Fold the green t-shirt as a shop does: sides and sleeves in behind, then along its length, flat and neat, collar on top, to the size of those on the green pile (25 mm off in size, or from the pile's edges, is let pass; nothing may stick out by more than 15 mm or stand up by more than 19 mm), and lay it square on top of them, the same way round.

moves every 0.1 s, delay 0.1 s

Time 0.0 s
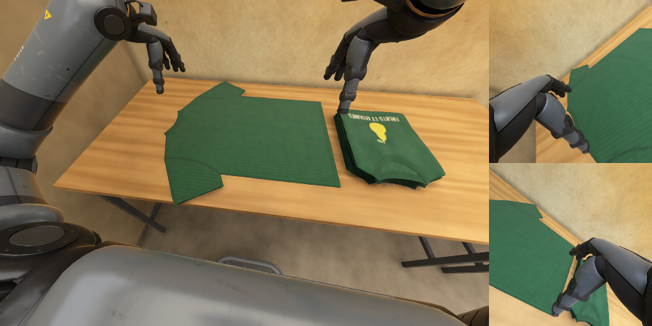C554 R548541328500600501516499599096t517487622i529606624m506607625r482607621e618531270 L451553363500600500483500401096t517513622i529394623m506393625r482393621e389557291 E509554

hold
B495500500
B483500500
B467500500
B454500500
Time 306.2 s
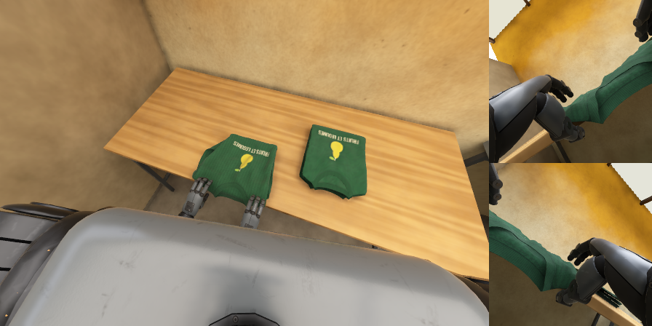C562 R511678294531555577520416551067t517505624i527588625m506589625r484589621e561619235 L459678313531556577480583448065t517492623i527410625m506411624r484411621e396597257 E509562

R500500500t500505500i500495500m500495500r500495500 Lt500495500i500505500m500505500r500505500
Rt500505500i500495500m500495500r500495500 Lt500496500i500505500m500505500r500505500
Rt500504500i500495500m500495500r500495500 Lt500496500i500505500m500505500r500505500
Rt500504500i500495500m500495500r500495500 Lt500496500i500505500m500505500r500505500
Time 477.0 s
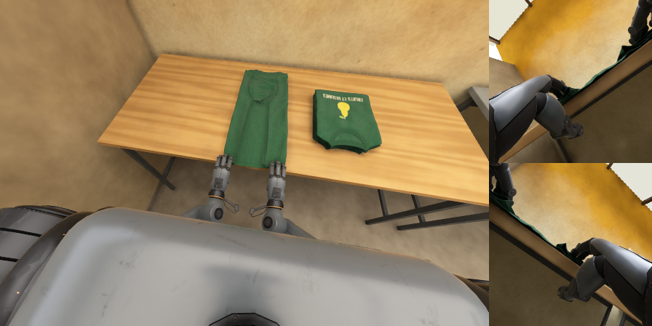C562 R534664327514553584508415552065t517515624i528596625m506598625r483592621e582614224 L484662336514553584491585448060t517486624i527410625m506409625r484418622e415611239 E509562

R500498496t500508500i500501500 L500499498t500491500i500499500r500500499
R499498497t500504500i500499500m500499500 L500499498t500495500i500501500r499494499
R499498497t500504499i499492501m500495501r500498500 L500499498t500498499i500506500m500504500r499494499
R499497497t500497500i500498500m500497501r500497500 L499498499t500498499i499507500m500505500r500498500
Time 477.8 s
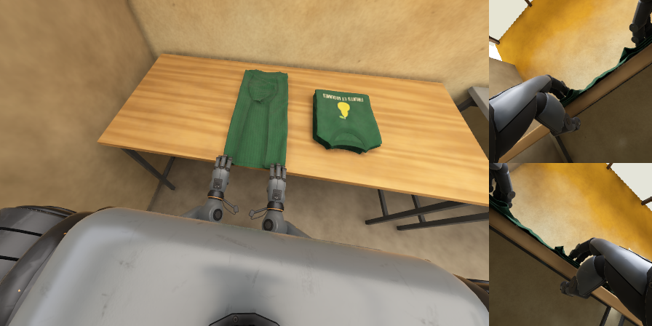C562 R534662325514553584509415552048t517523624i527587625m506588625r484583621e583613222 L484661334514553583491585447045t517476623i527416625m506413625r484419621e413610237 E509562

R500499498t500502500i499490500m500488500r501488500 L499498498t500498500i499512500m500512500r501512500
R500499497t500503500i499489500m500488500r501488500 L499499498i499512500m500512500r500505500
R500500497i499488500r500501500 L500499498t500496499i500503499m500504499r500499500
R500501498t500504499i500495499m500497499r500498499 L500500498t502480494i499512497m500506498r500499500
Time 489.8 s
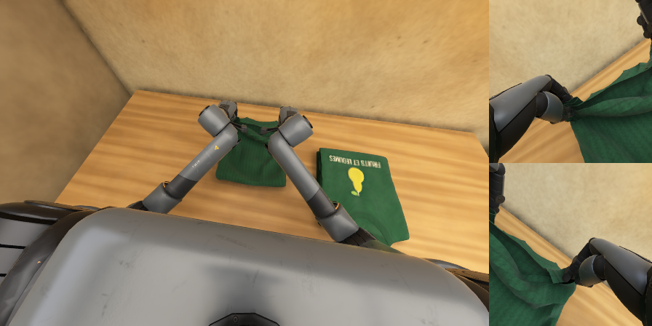C562 R540627362504597526515474595000t510554618i523535618m506567625r487550621e573614250 L489627370504597526485526405000t513452622i525441625m506436623r487445621e430614267 E509562

hold
hold
hold
hold
hold
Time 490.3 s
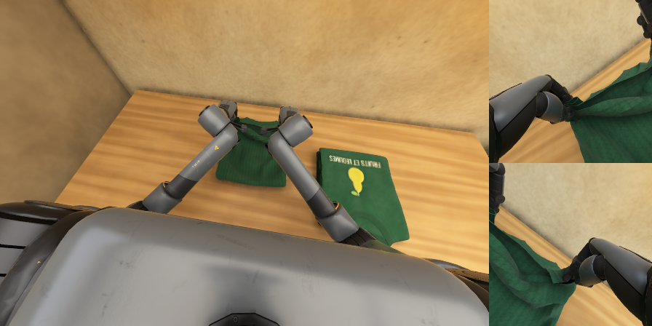C562 R540627362504597526515474595000t510554618i523535618m506568625r487550621e573614250 L489627370504597526485526405000t513452622i525441625m506436623r487445621e430614267 E509562

hold
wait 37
R500501502499500500500 L500501502498500500500
R501502504497500500500 L501502504497500501500
R501503507496500501500 L501503506496499501500
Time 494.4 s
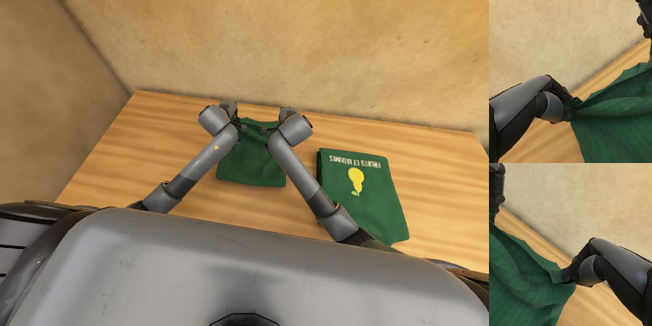C562 R540627362504597525515475596000t510554618i523535618m506568625r487550621e573614251 L489627370504597525485525404000t513452622i525441625m506436623r487445621e430614268 E509562

R502505508495500501500 L501504508495499501500
R502505508493499501500 L502505509494500501500
R502505509493500501500 L502505509493500501500
R502506511493500501500 L502506510492500501500
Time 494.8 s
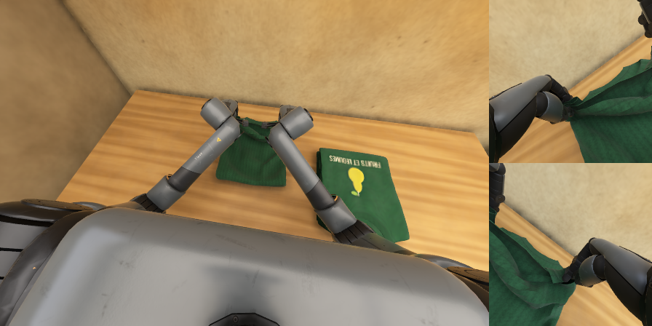C562 R540629365503599517515483597000t510554618i523535618m506567625r487550621e572613256 L490629373503598517485518403000t513452622i525441625m506436623r487445621e432613273 E509562

R502508511492500501500 L502507511491500501500
R502507511491500501500e502490521 L502507511491500501500
R502507511491500501500e505489522 L502507511491500502500
R502508511491500502500e504488521 L502508511491500502500
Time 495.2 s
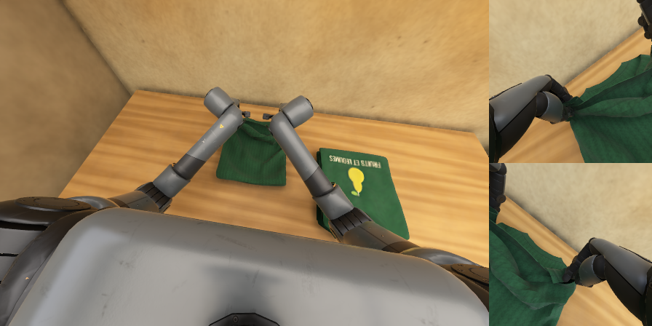C562 R541632370501600505515495599000t510554618i523535618m506567625r487550621e572610264 L491632377501600504485504401000t513452622i525441625m506436623r487445621e436611281 E509562

R502509511490499502500e501488520 L502508511491500501500
R503509511490499501500 L502509510491500501500
R502510511491500501500 L501509510491499501500
R501510510492500501500 L501509510491499502500
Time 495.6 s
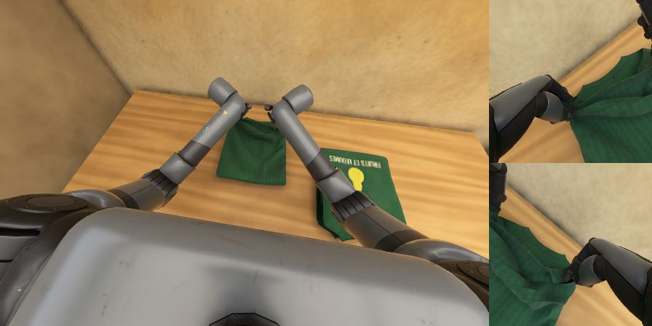C562 R542636374499599490515511598000t510554618i523535618m506568625r487550621e572605273 L492636382499599490485490402000t513452622i525441625m506436623r487445621e441607289 E509562

R501509509492500501500e499487518 L502509509492500502500
R502509508492500501500e502485518 L502509508493500501500
R503508507492500501500e501486516 L501508507493500501500
R501508506493500501500e499487514 L500507506493500501500
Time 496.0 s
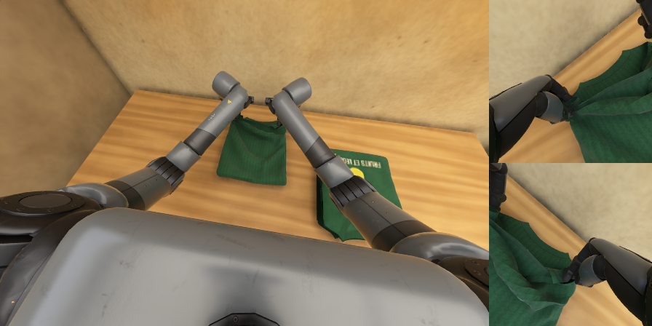C562 R542640378497597477514523596000t510554618i523535618m506568625r487550621e571599281 L492640385496597477486477404000t513452622i525441625m506436623r487445621e445602296 E509562

R501507506495500501500e499488512 L500506505494500501500
R501505505496500501500e500490510 L501505504496500500500
R501504503497500501500e501492508 L501504503497500500500
hold
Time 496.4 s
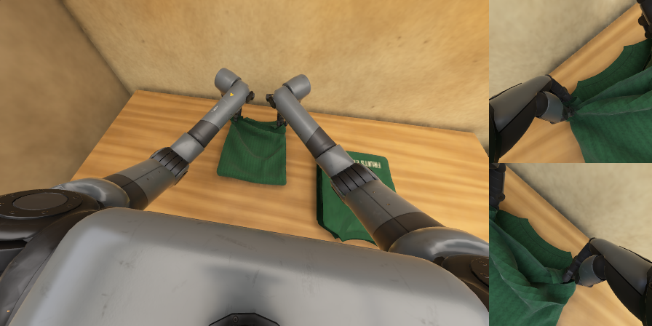C562 R543643380495595468514532594000t510554618i523535618m506568625r487550621e570594286 L492643387495595468486468406000t513452622i525441625m506436623r487445621e449598301 E509562

R500500500499500500500
hold
hold
hold
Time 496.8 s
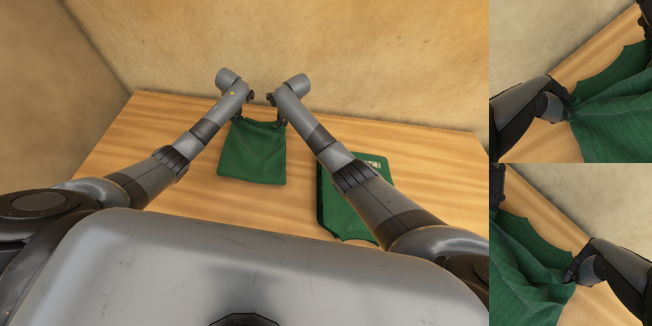C562 R543644380495594466514534593000t510555618i523535618m506568625r487550621e570592288 L493644388495594467486466407000t513452622i525441625m506436623r487445621e449597302 E509562

R500502500 L500502500
R500503500501500500500 L500503501499499501500
R500504500 L500504501
R501504501 L500505501500500500500
